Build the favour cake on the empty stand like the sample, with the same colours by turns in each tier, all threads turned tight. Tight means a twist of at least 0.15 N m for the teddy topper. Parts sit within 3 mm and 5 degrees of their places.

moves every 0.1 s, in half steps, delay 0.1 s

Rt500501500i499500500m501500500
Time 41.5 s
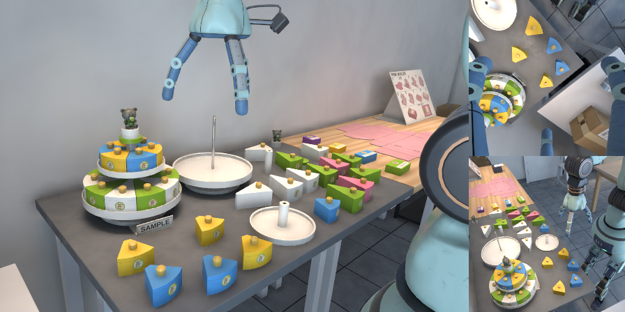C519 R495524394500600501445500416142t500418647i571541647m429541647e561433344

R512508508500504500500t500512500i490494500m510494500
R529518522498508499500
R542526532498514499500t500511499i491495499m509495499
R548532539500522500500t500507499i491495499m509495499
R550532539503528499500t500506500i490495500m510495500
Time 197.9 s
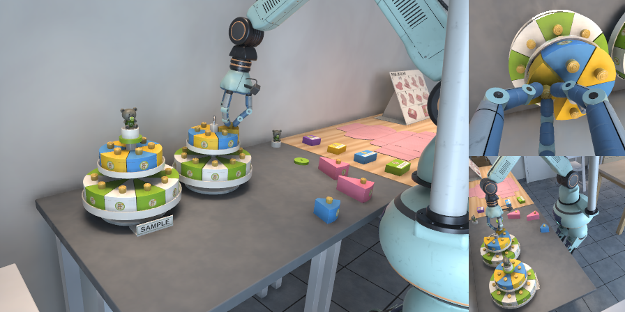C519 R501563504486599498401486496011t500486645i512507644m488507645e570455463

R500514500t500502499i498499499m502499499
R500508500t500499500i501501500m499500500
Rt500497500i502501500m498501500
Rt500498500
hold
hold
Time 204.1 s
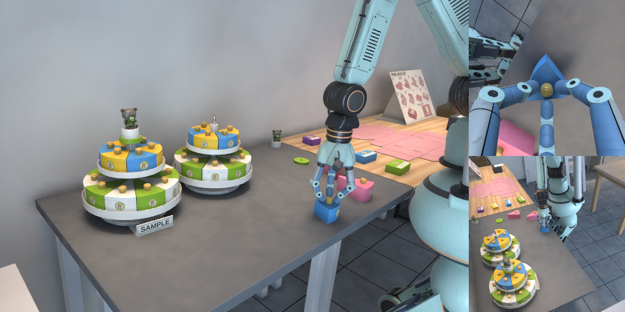C519 R567596455500600500427500568023t500480646i517510646m483510646e593451463

Rt500501500i499499500m501499500
Rt500503499i496497498m504498498
Rt500498501i501501501m498501501
Rt500503499i496497498m504498498
Rt500507497i491495496m509495496
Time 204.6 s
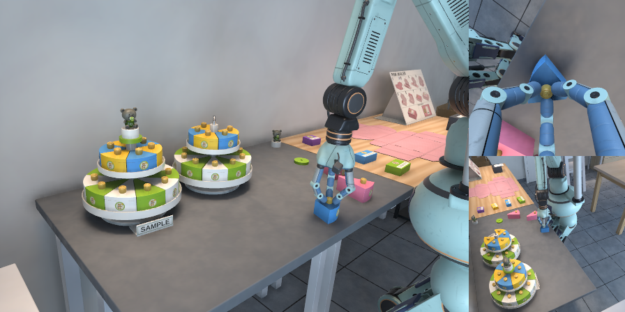C519 R567597455500600500427500568015t500483645i513508645m487507644e592452463

Rt500508497i490494495m511494495
Ri490495495
Rt500507497
hold
hold
R499486502
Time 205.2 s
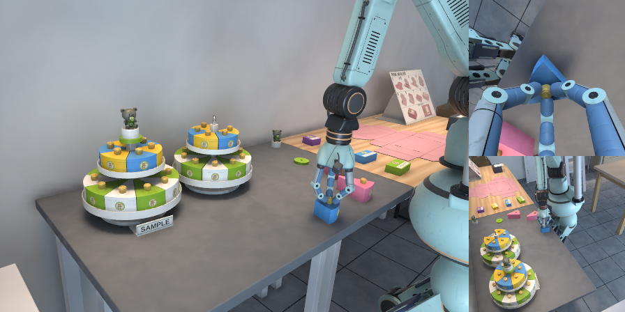C519 R567597455500600500427500568012t500484645i512506644m489506644e592452463

R496470507
R484464524498494499500
R468460546498484499500
R450454570500468500500
R438450587500452500500
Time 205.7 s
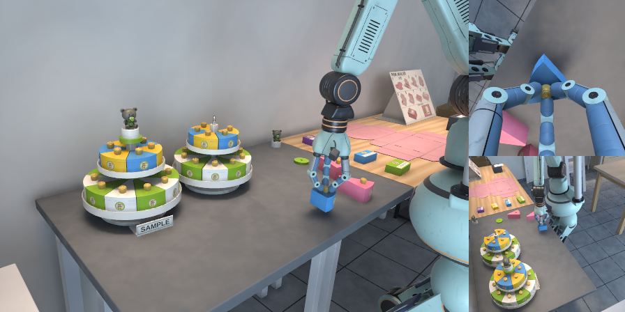C519 R563590460500600499423500564012t500484645i512506644m489506644e599448465

R436450593500442500500
R436450593500434500500
R434450594502428501500
R434450594502426501500
R436452593502424501500
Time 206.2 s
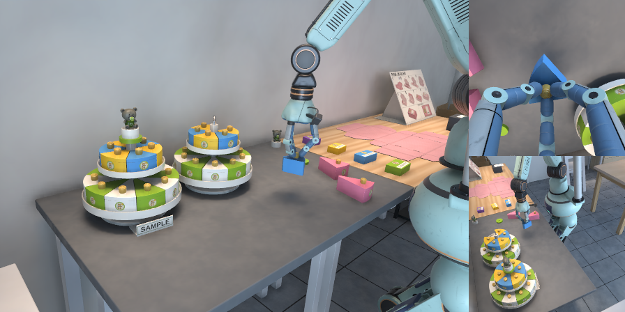C519 R545575486500600499401500514012t500484645i512506644m489506644e601448474

R434452592500422500500
R430450587500424500500
R426450581501428503500
R417450574501430503500
R408450565500436500500
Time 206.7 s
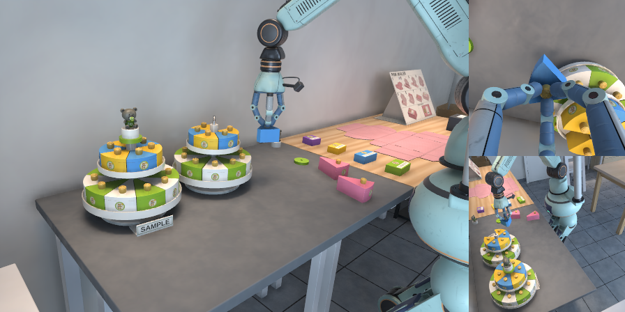C519 R526561510500600499416500446012t500484645i512506644m489506644e595455482

R401456548500444500500
R397470532501454503500
R408496512501470503500
R428526494501486503500m508494495
R455546483
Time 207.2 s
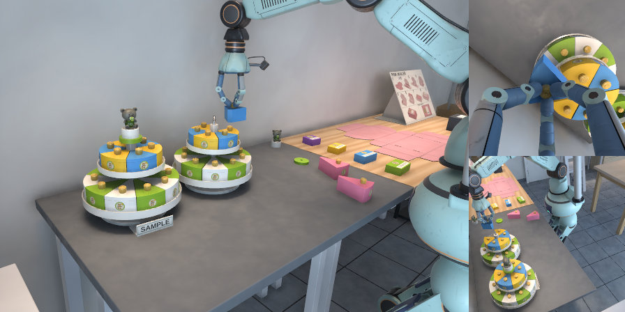C519 R501552521501600499450500414012t500484645i512506644m489506644e579474488

R477548480
R490532484
hold
hold
hold
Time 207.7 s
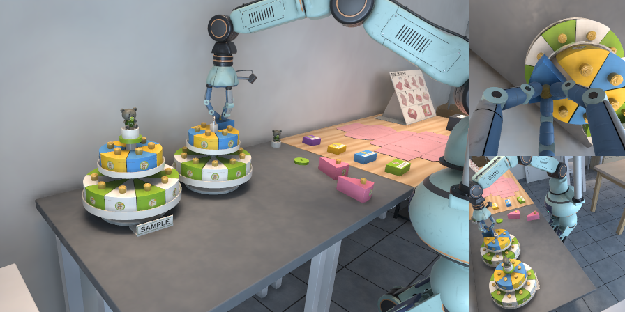C519 R494561518500600500451500413012t500484645i512506644m489506644e573481487

R496502486503498503500
R492506472504496506500
R493506475
R495508484
R498514493502500501500
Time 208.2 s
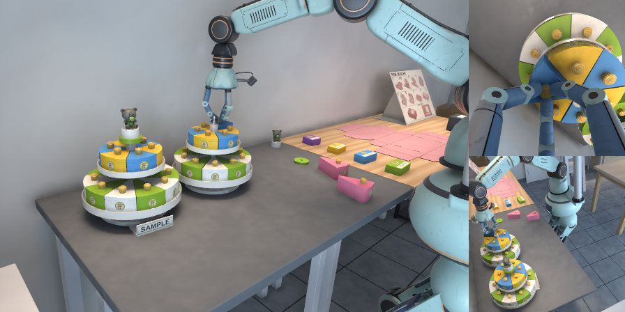C519 R493562514498600502453500412012t500484645i512506644m489506644e574478484

R499518497t500505498i493497497m507496496
R500514500500500500500t500502499i498499499m502499499
R500508500t500499500i501500500m499501500
R500502500t500498500i501501500m498501500
hold
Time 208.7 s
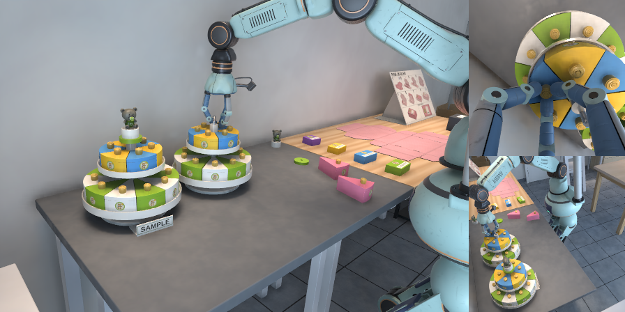C519 R493566513498600502453501412013t500484645i513507645m488507645e573479484

hold
hold
R499476502497500497500
R503452503496500494500
R518450510497500497500i502501501m498501501
R536462518t500493501i508505501m492505501
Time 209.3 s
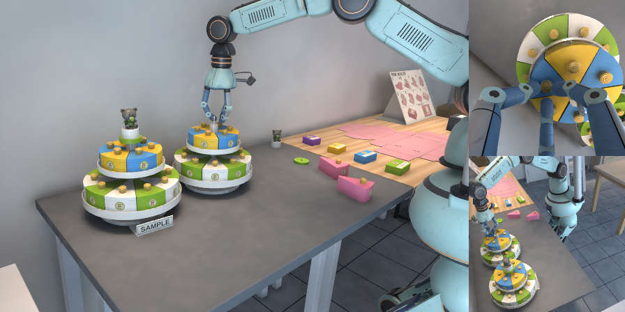C519 R493561513500600501453500412016t500482645i513508645m487507645e573479484

R559490532498504499500t500480502i519511502m481511502
R575516541500506500500t500477501i521512501m479512501
R586538547501506498500
R588550545501506498500m491505500
R588558545500508500500
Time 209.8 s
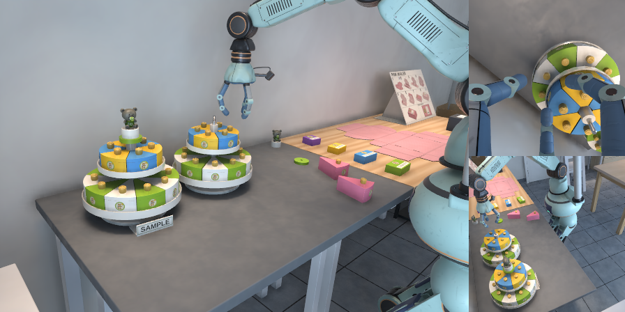C519 R510560522500600500450500413060t500460647i533519646m467519646e584468488

R586556545500508500500
R588558545501508498500
R586558545501508498500
R586558547500508500500
R584556546500506500500
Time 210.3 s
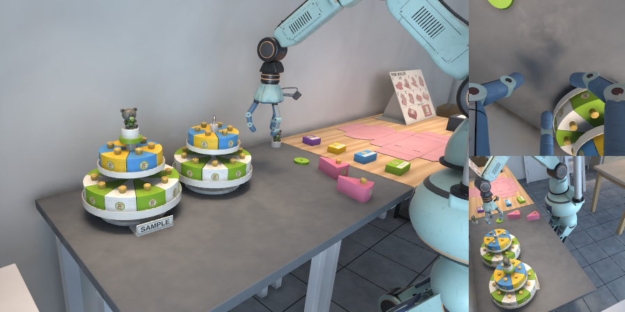C519 R534576535500600500444500417067t500458646i536521646m464521646e592463495

R585558544500506500500
R585558544501506498500
R585556544501506498500
R579554540
R567544534500502500500
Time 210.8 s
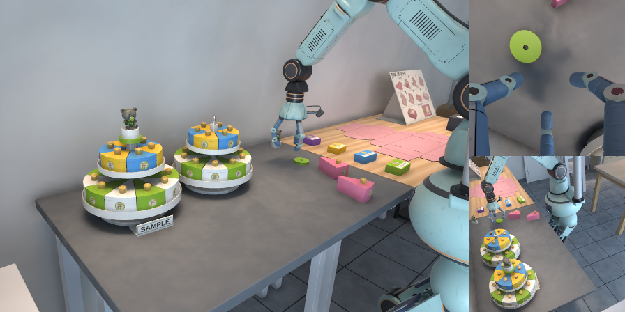C519 R557592548500600500439500421067t500458646i536521646m464521646e598466505

R549532524
R525518512
R507504504
hold
hold
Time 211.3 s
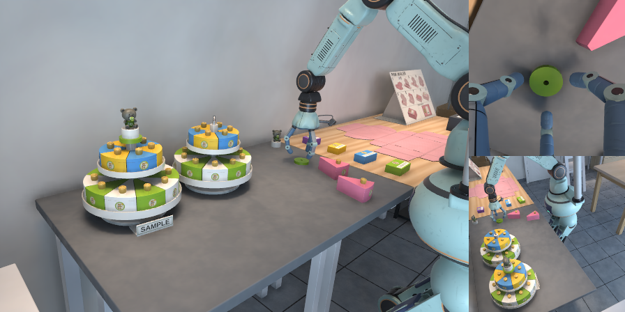C519 R568600553500600499438499421067t500458646i536521646m464521646e601469511

hold
hold
R500518500
R501534503t500504500i497498500m504498500
R501536503t500503500i496498500
R500528500t500504500i497498500
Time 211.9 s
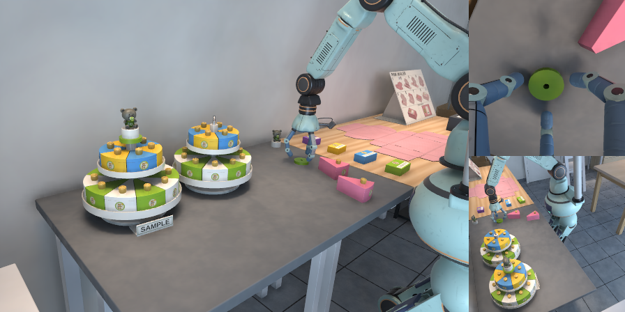C519 R568603553500600499438500421066t500459646i536520646m464520646e600471513

R501518498t500504499i495497499m505497499
Rt500500501i499500500m501500500
Rt500500501
Rt500504501i497498501m503498501
Rt500506500
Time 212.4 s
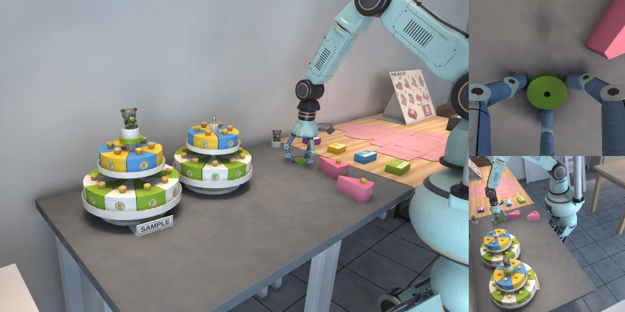C519 R568607553500600500438500421058t500462647i532518646m469518646e599474514

Rt500506499i496498500m504497500
Rt500502499i498499499m502499499
Rt500506498i493496498m507496498
Rt500510497i488493496m512493496
Rt500512497i486492495m515492495
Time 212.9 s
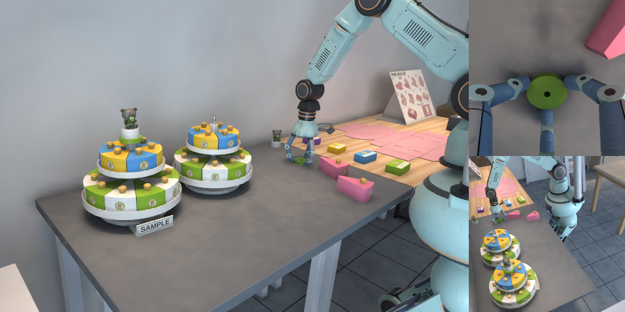C519 R568607553500600500438500421049t500468646i528516646m472516646e599474514

Ri487492495
hold
hold
R494486498
R488470492
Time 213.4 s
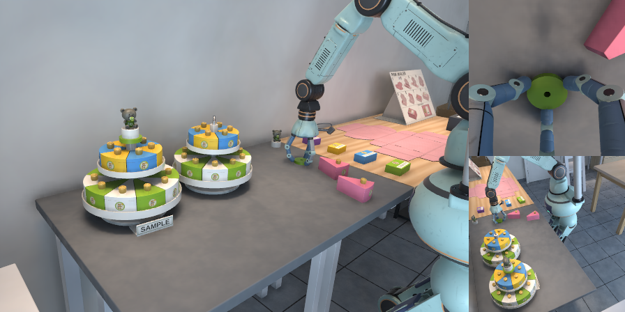C519 R568607553500600499438500421047t500469646i528516646m472516646e599474514

R467458479
R445448463
R427442453
R417438446
R411434444500500500500
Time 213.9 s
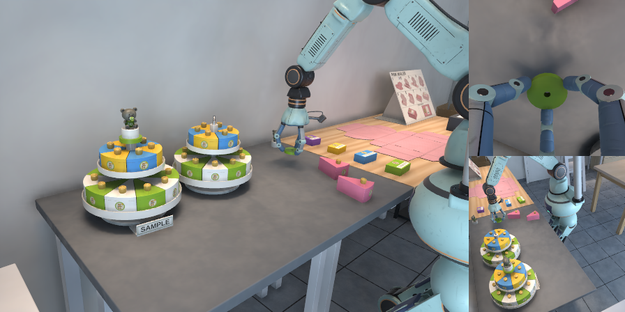C519 R555593544500600500438500421047t500469646i528516646m472516646e597467506

R413436445
R413438445
R411438444
R412436442
R413438443
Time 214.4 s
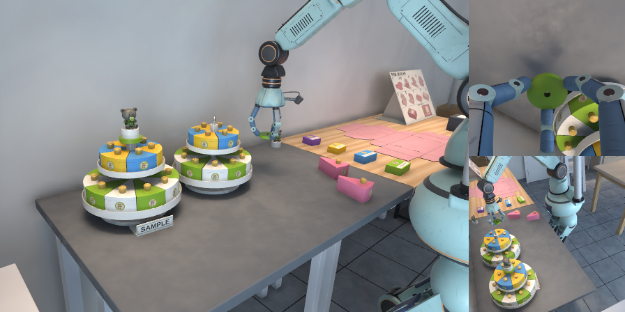C519 R530575528500600500438500421047t500469646i528516646m472516646e592463493

R413438445
R411438444
R411440444
R411440444
R415448445
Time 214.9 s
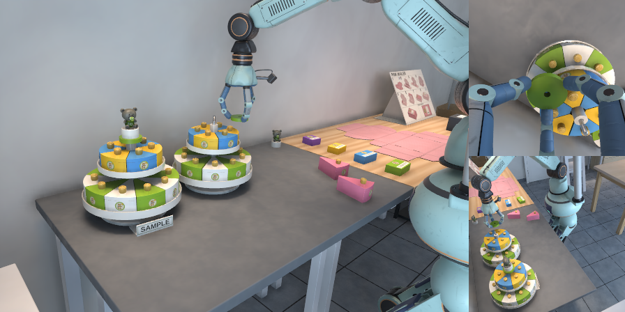C519 R506558512500600500438500421047t500469646i528516646m472516646e583466484

R422460450
R439484461
R462506475
R482508490
hold
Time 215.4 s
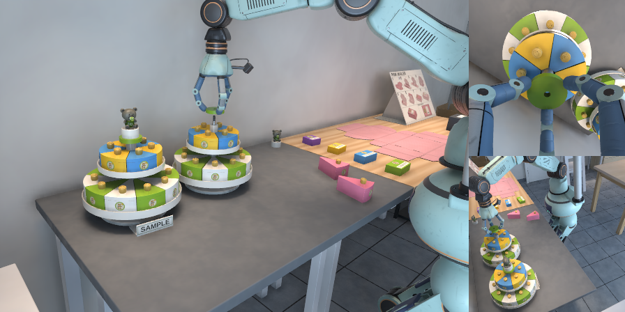C519 R490552502500600500438500421047t500469646i528516646m472516646e573477479

hold
R500502500
R500506500
R499508502
R499510502
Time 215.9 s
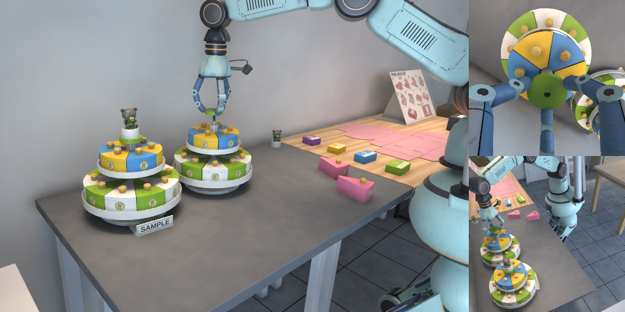C519 R489553502500600500438500421047t500469646i528516646m472516646e572478479

R500510500
R500510500
R500510500
R500510500
R500510500
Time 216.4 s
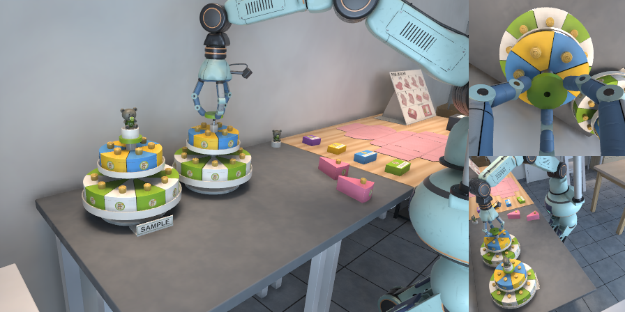C519 R489556502500600500438500421047t500469646i528516646m472516646e572478479

hold
hold
hold
R500510500
R500518500
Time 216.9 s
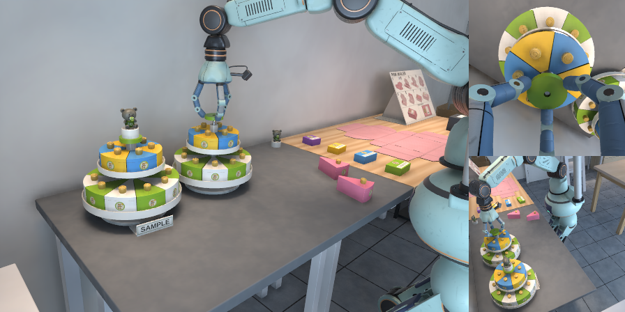C519 R489557502500600500438500421047t500469646i528516646m472516646e572479479

R500520500
R500516500t500508498i491494497m510494497
R500510500t500503499i497498499m503498499
R498506499t500499500i501501500m499501500
Rt500497500i503502500m497502500
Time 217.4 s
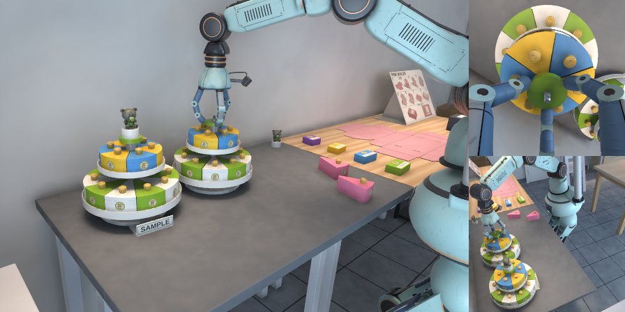C519 R489561502500600500438500421049t500468647i528516646m472516646e571480479

R500502500t500495500i504503500m496503500
Rt500492500i506504500m494504500
Rt500494500i504502500m495502500
Rt500497500m497501500
R500498500
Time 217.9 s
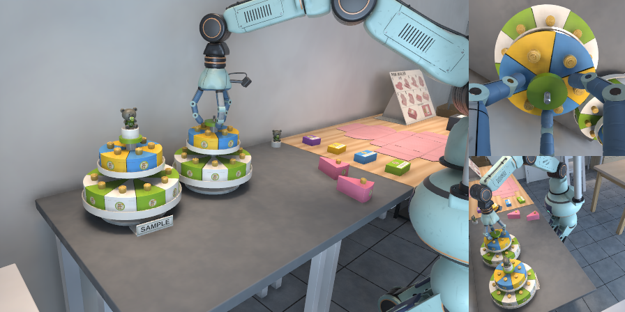C519 R489561502500600500438500421063t500460647i534520646m466520647e571480479

R500482500
R500460500
R504460506
R508474513
R521494534
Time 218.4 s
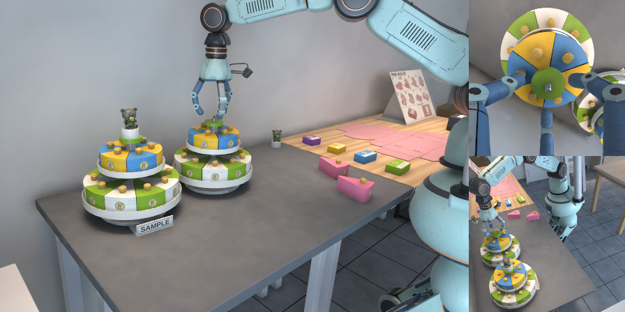C519 R490554503500600500438500421064t500460647i534520646m466520647e572478479

R536510558500498500500
R549522577500494500500
R557530590500492500500t500503500i498499500m502499500
R558534592500492500500t500503499i496498499m504498499
R562536596501492498500t500502500i498499500m502499500
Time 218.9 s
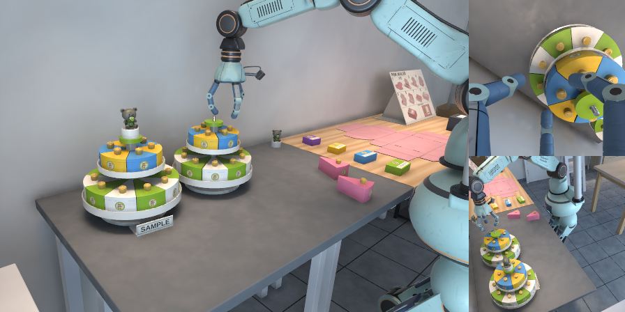C519 R501559521500600499442499419062t500461647i534519646m466519647e578474487

R560536593503492499500t500503499i496498499m504498499
R558534592502492501500t500501501i500500501m500500501
R559534590500490500500
R560536593500490500500
R558536592500490500500
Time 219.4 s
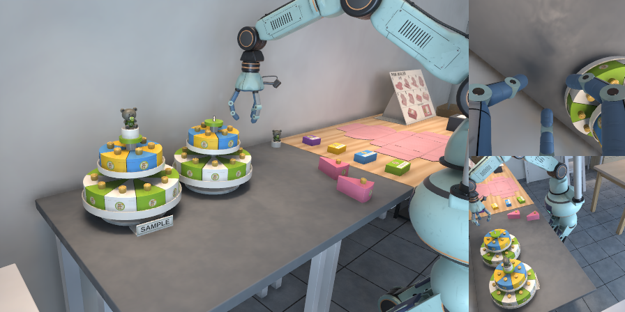C519 R518569547500600499449500414057t500463647i532518647m468518647e584476500

R558534592502490501500
R558534592502492501500
R559534590500492500500
R560536593500492500500
R558536592502494501500
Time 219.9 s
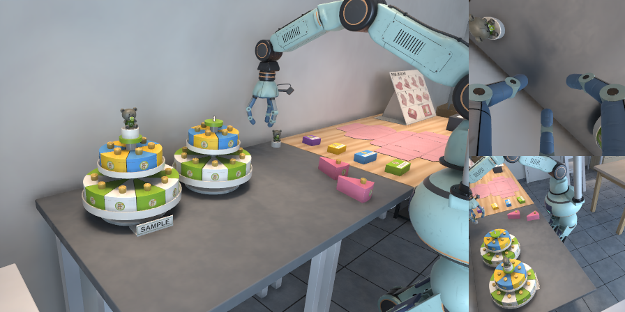C519 R534578573500600499457499410058t500463647i532518647m468519647e590484513

R558536592503494499500
R555534589
R547528576500498500500
R538522558
R523512533
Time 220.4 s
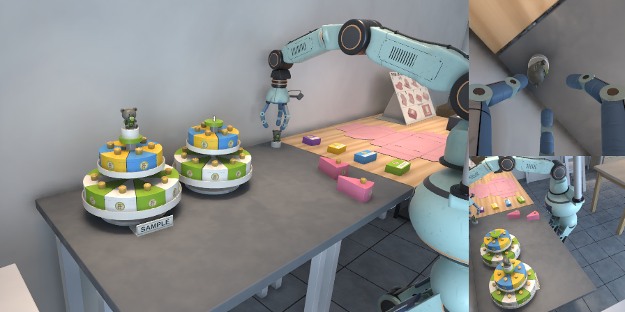C519 R549587596500600499460499408058t500463647i532518647m468519647e595500527

hold
hold
R498500499
hold
R500502500
R500516500
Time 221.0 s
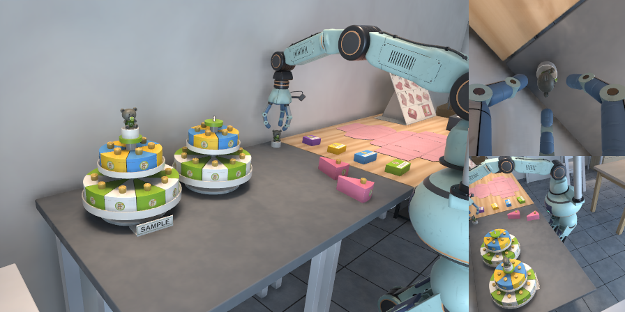C519 R550588599500600500460500408058t500463647i532518647m468519647e597504529

R498536499
R497556501
R499566502t500505500i497498500m504498500
R500562500t500506500i495497500m505497500
R500546500502500501500
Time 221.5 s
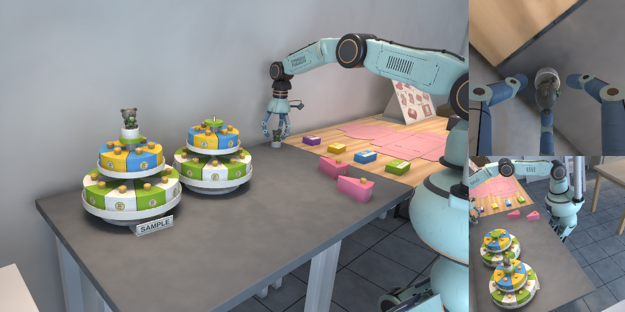C519 R550599599500600499460500408056t500464647i532518647m468518647e596511530

R500526500t500504499i496498499m504497499
Rt500500499i499499500m501499500
hold
Rt500503500i498499500m503499500
Ri496498500m505498500
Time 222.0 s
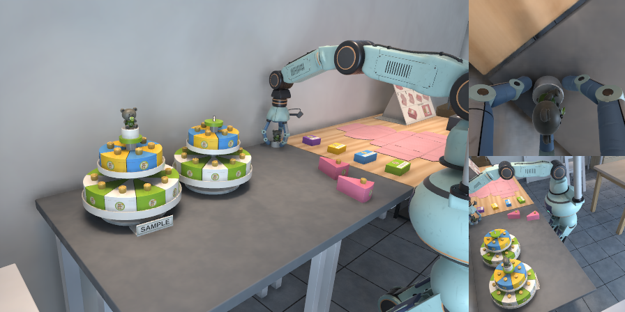C519 R550606599500600500460500408046t500469646i527515647m473515647e596515531

Rt500504500i496498500m505497500
Rt500504500i496498500m504497500
Rt500504500i496498500m504497500
Rt500504500i498499500m501500500
Rt500503499i495497498m506497498
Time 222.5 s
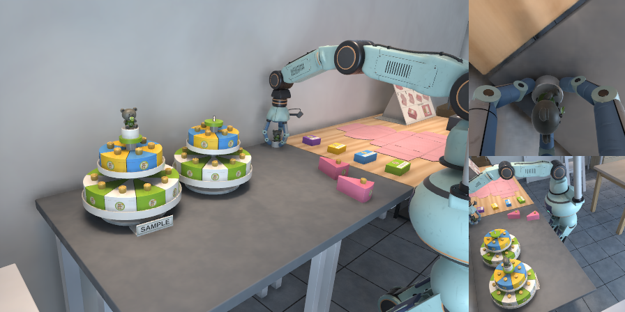C519 R550606599500600500460500408036t500475647i523513647m478512647e596515531

Rt500508497i488493495m512493494
Rt500512495i483490492m518489491
Rt500512495
Rm516491492
hold
hold
